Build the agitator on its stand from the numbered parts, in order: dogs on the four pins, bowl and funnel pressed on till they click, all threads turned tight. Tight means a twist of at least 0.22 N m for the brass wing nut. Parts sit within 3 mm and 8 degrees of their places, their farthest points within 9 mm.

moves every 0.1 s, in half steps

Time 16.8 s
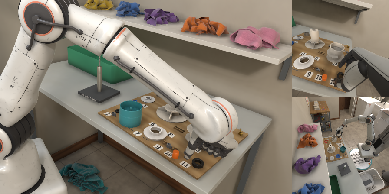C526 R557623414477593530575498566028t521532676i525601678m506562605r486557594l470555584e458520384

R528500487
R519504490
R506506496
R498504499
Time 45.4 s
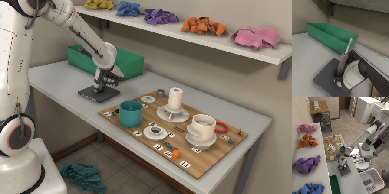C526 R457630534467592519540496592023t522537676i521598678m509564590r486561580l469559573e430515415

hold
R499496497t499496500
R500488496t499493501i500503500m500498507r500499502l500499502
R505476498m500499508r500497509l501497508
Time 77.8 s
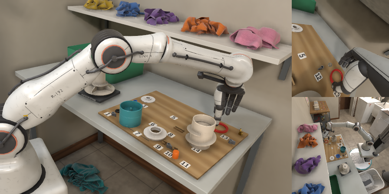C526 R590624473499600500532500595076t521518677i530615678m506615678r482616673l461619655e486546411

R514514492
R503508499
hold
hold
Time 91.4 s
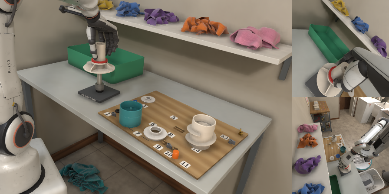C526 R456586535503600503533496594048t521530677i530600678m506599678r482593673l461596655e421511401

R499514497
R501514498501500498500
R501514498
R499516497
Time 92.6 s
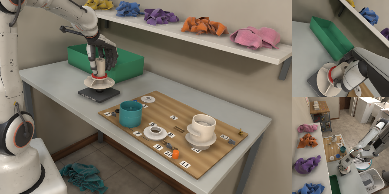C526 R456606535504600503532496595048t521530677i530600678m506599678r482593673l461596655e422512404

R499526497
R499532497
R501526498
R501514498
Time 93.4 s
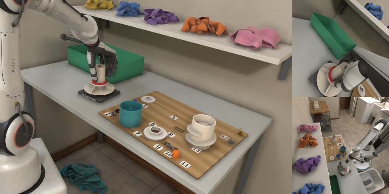C526 R456613535504600503532496595048t521530677i530600678m506599678r482593673l461596655e422512407

R501498498500504500500t501510498i500494499m500497499
R501498498502508501500t500503500i500498500m500499500
R499498497502510501500t500499500i500501500m500501500r500501500l500501500
R499496497500510500500t500499500i500501500m500501500r500502500l500502500
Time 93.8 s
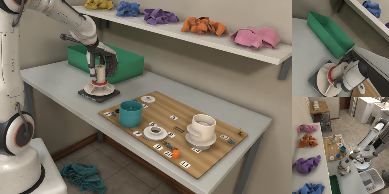C526 R456614535504600503538495592051t521529677i530601678m505600678r482594673l461597655e422512407

Rt500499500i500502500m500502500r500503500l500503500
Rt500498500i500502500m500503500r500503500l500503500
Rt500495500i500505500m500507500r500507500l500507500
Ri500505500r500512500l500512500
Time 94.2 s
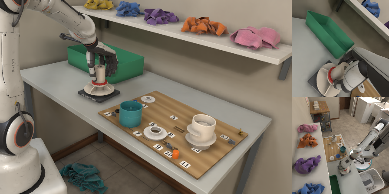C526 R456613535504600503539496592059t521525677i530605678m505605678r482600673l461603655e422512407

Rt500499500
hold
R501488498t500496500i500506500m500506500r500507500l500507500
R499472497t500490500i500511500m500511500r500512500l501507500
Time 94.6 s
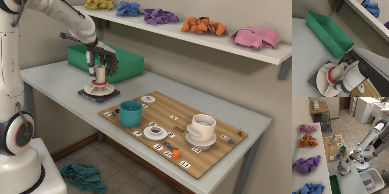C526 R456612535504600503539496592067t521522677i530611678m505611678r482611673l461615655e422512407

R499446497t500486500i500514500m500514500r500515500l500514500
R505430493
R528428476
R552442453
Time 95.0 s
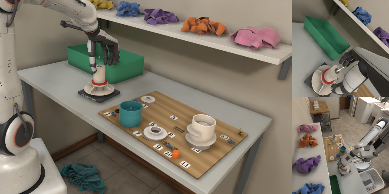C526 R460598532504600503539495592091t521510677i530623678m505622678r482624673l461625656e421511402

R570464439
R579484431
R582494430497498501500
R582498430
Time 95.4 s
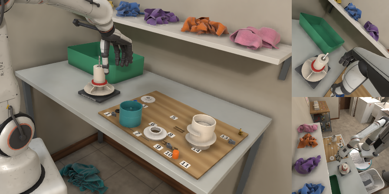C526 R477595517503600503538496592091t521510677i530623678m505623678r482624673l461625656e419511394

R584500429
R585504427498498499500
R582502428
R584502429498498499500
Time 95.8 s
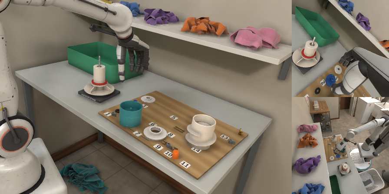C526 R495595502503600503537496593091t521510677i530623678m505623678r482624673l461625656e418510392

R582504430496498500500
R584504429
R582504428498498499500
R580504429498498499500
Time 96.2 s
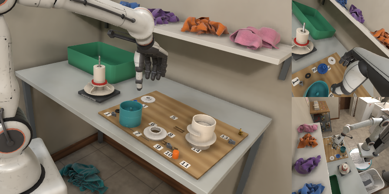C526 R511596488502600503536497593091t521510677i530623678m505623678r482624673l461625656e422511394

R582504430
R582506430496498500500
R584504429
R584504429497498501500
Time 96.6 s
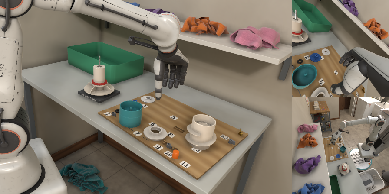C526 R532597471501600502534498594091t521510677i530623678m505623678r482624673l461625656e430512397

R582504428
R582506428498498499500
R579506431
R579506431498500499500
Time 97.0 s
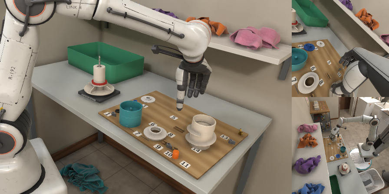C526 R550599456500600501532499595091t521510677i530623678m505623678r482624673l461625656e443514398

R576508433498500499500
R571512437
R554516452498500499500
R538516467
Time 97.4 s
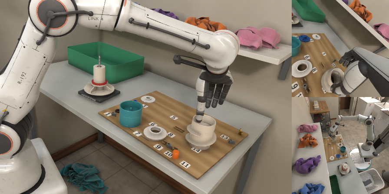C526 R564602444499600501532499595091t521510677i530623678m505623678r482624673l461625656e456519396

R519514484
R504510495
hold
hold
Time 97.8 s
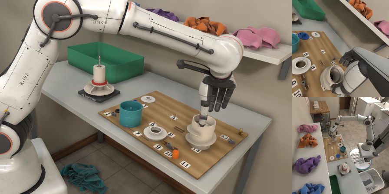C526 R565604442500600501532499595091t521510677i530623678m505623678r482624673l461625656e459521396

R498498499
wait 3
R496498500
hold
hold
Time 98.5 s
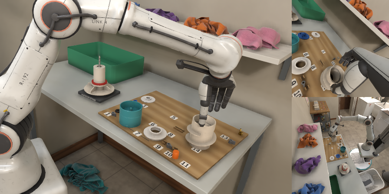C526 R565604443500600500532500595091t521510677i530623678m505623678r482624673l461625656e458521396

hold
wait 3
R498508499
R498520499499500502500
R498530499
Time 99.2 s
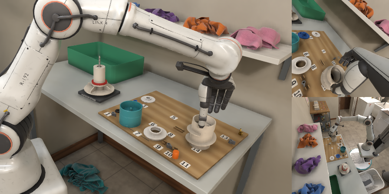C526 R565606443500600500532500595091t521510677i530623678m505623678r482624673l461625656e459521396

R498530499
R498524499
R498514499
hold
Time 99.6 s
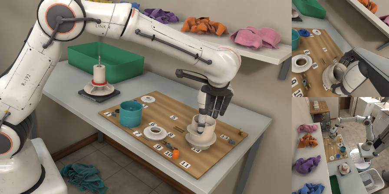C526 R565612443499600500532500595091t521510677i530623678m505623678r482624673l461625656e461522396

hold
hold
Rt500506500i500496500m500494500r500495500l500498499
Rt500511500i500490500m500489500r500489500l500493499
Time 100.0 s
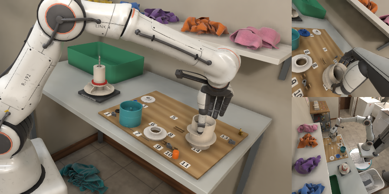C526 R565612443499600500532500595085t521513677i530620678m505620678r482621673l462621657e461522396

Rt500511500i500489500m500495500r500489500l500494499
Rt500502500i499501500m501502500r500498500l499499498
Rt501511499i499499499m501500499
Rt501521498i499493499m500497499
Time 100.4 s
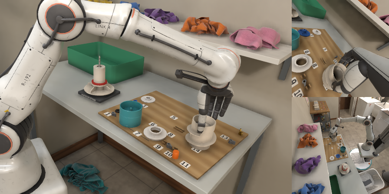C526 R565612443499600500532500595078t522519677i530618678m506619678r482616673l461619655e461522396

Rt501520498i500490500m500495499
Rt501523497i500484499m500488499r500498500l500498500
Ri500483499r500494500l500494500
hold
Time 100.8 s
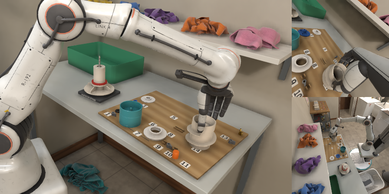C526 R565612443499600500532500595076t522520677i530617678m505617678r482614673l461616655e461522396

Rt501524496
R498496499i499485498
R498492499
R498484499
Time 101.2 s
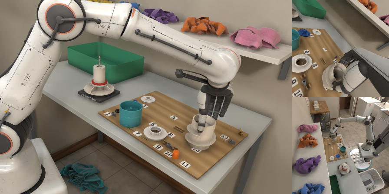C526 R565611443499600500532500595076t522519677i530616678m505617678r482611673l461613655e460522396

R496476500
R483466511
R467452526
R449444541
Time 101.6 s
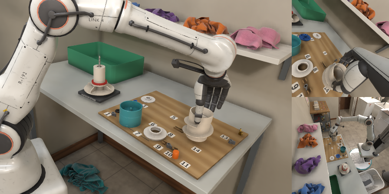C526 R562605445499600500532500595076t522519677i530616678m505617678r482611673l461613655e456519397

R435446553
R426452560
R423456563
R421458562
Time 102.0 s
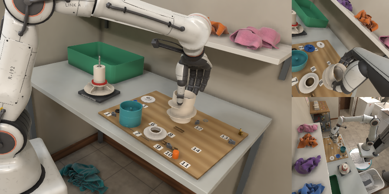C526 R547595458500600500532500595076t522519677i530616678m505617678r482611673l461613655e443514398

R422460560t500524497i500486499
R421460562
R421462562
R421462562
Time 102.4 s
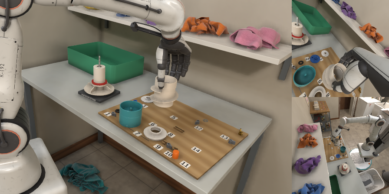C526 R528586474500600499533501595076t521519677i530616678m506617678r482611673l461613655e430512397

R423462563
R423462563
R421462562
R424462561
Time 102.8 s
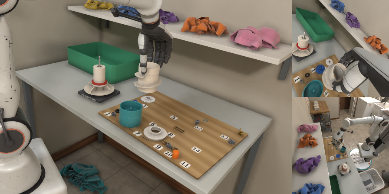C526 R511578488500600499533501595076t521519677i530616678m506617678r482611673l461613655e422511394

R421462562
R421462562
R421462562
R424464561
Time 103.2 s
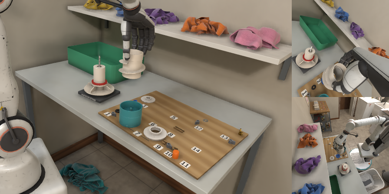C526 R494571502500600499533501595076t521519677i530616678m506617678r482611673l461613655e419511393

R424462561
R424462561
R421464562
R421466562
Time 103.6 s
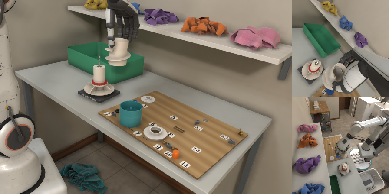C526 R477563516500600499533501595076t521519677i530616678m506617678r482611673l461613655e420511394

R421468562501498503500
R423472563
R427480558
R437490549
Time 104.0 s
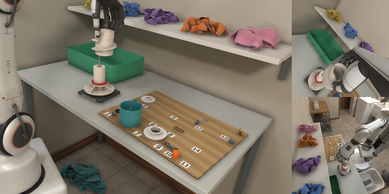C526 R460558530500600499532501595076t521519677i531616678m506617678r482611673l461613655e421511401

R453502534
R473510520
R489510507
R498508499
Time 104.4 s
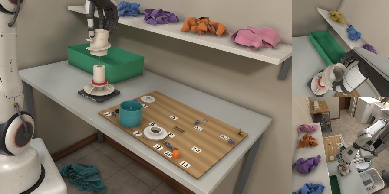C526 R455561535500600499532501595076t521519677i531616678m506617678r482611673l461613655e421511404

hold
hold
hold
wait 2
R504498495
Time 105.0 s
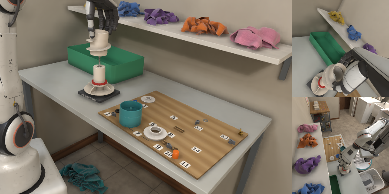C526 R455561535499600499532501595076t521519677i531616678m506617678r482611673l461613655e421511403

hold
hold
hold
hold
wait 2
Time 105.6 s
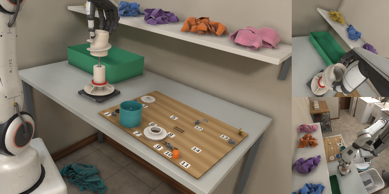C526 R455561534499600499532501595076t521519677i531616678m506617678r482611673l461613655e421511403

R500510500
R499524502501500498500
R500544500
R501552498499500497500
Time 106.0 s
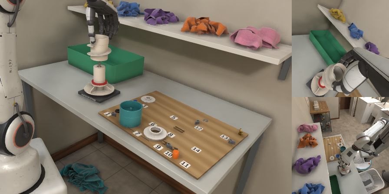C526 R455569535500600499532501595076t521519677i531616678m506617678r482611673l461613655e421511403

R501550498
R499538497501500498500
R499524497
R499518497
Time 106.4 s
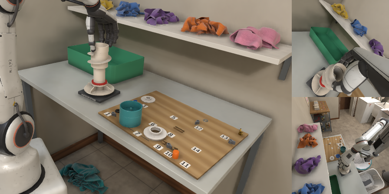C526 R455576535501600499532501595076t521519677i531616678m506617678r482610673l461613655e421511403

R499526497
R501542498
R501554498
R501558496
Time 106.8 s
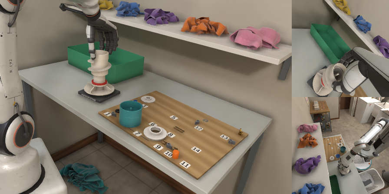C526 R455587535501600499532501595076t521519677i531616678m506617678r482610673l461613655e421511403

R500550496
R501536498
R501524498
R501512498
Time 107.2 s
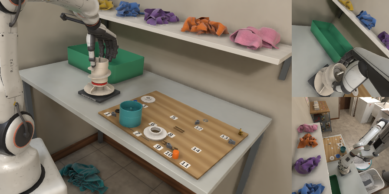C526 R455595535501600499532501595076t521519677i531616678m506617678r482610673l461613655e422512404

hold
R499498497
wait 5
R501496496
R500496494
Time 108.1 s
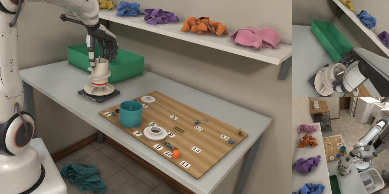C526 R455596535501600499532501595076t521519677i531616678m506617678r482610673l461613655e421512404

hold
hold
hold
R501498498500504500500t501512499i499493500m500495499
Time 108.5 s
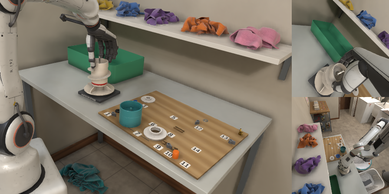C526 R455596535501600499532501595076t521519677i531616678m506617678r482610673l461613655e421512404

R501498498500510500500t500501500i500499500m500499500
R501498498500512500500t500499500i500501500m500501500r500501500l500501500
R501496498500510500500t500499500i500502500m500502500r500502500l500502500
R501488498t500499500i500502500m500502500r500503500l500503500
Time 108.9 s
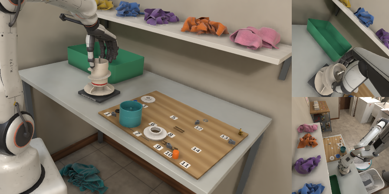C526 R455596535501600499539501592080t521517677i530618678m505619678r482611673l461614655e421512404

R499478497t500498500i500503500m500503500r500504500l500504500
R499460497t500493500i500505500m500505500r500510500l500508500
R499448497t500494500i500503500m500503500l501505501
R501448496502494501500t500497500m500500499
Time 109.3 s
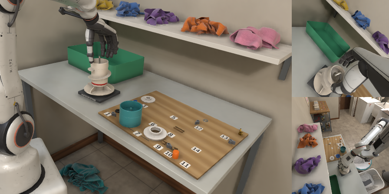C526 R455588535501600499539500592090t521511677i530622678m505623678r482621673l461622655e421511403

R501460496501488503500i499499500l500503500
R501474496501490503500m500499500
R501484498502494501500
R501492498
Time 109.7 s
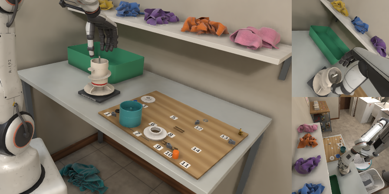C526 R455582535500600500533500594089t521511677i530622678m505622678r482622673l461625655e421511402

R501496498
hold
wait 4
Rt500499500i500502500m500499500
Rt500494501i498508501m500482494r500491498l500498500
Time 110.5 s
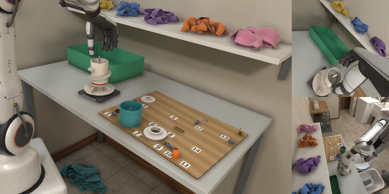C526 R455582535500600500533500594090t521510677i529623678m505620678r482622673l461625655e421511402

Rt500484501i495517501m501453470r501461484l504474501
Rt500478499i493517499m503447445r503438452l509439480
Rt500481497i494516496m503466441r503451431l509437450
Ri497510497m502488462r502479443l505463437
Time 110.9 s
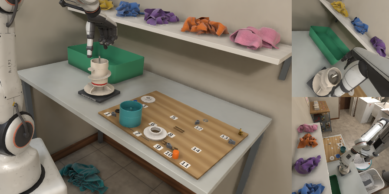C526 R455581535500600500533500594096t521487676i522645677m508563615r485557610l470555618e421511402

Rm500498486r501498472l501492455
Rm500499495l500501482
Rr500500498l500502494
Rl501502496
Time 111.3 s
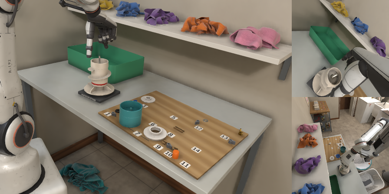C526 R455582535500600500533500594100t521484675i522649676m508562606r486557594l469555587e421511402

Rl501500498
R504498495t500511502i500488502l501500498
R512498490t500516502i500483502l500500499
R523500485500498500500t500516501i500484501
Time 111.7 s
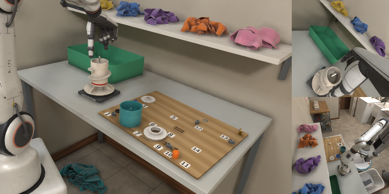C526 R457582534500600500533500595079t521497677i522634678m508562606r486557594l470555585e421511401

R529508481500496500500t500511500i500488500
R529516479500494500500t500510500i500488500
R529520479500492500500t500512500i500488500
R529520481500488500500t500511500i500488499
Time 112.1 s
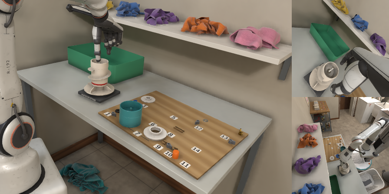C526 R463585530500600500528500596060t521510677i522620678m508562606r486557594l469555585e421511400

R529520481500486500500t500510500i500488491
R529522479500486500500t500508497i500488484
R529522481502486501500t500509490i502489481
R526520482502486501500t501510482i502490488
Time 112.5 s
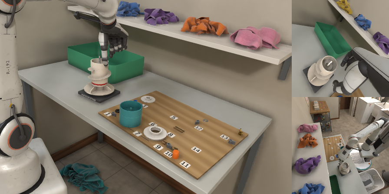C526 R470590526500600501516499599035t522525670i523600659m508562606r486557594l469555585e422511400

R527522480500486500500t501506487i502490495
R529524481500486500500t501504490i501494499
R529524481500486500500t501508494i500495500
R526522482500486500500t501511495i500496500
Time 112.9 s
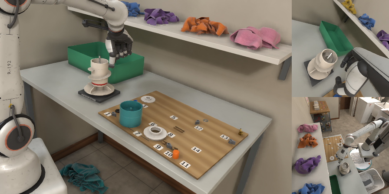C526 R475596522500600501505499600022t523534656i524593657m508561605r486557594l469555585e425511402

R526522482501486498500t501510498
R529524481500486500500t501506499
R527524480502486501500t501502500
R526522482502486501500t500501500
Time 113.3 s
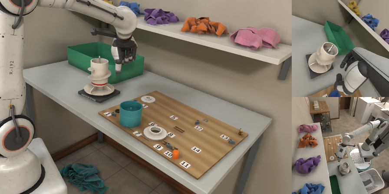C526 R481601519500600502494498600013t524542655i524591657m508561605r486557594l469555585e428512404

R527522480500486500500t500499500
R529522481500486500500t500502499i501495499m500501499r500501499l501500499
R526522482500486500500t500501500i500499500m500501500r500501500l501500500
R526524482500486500500t500503499i500497499l501500500
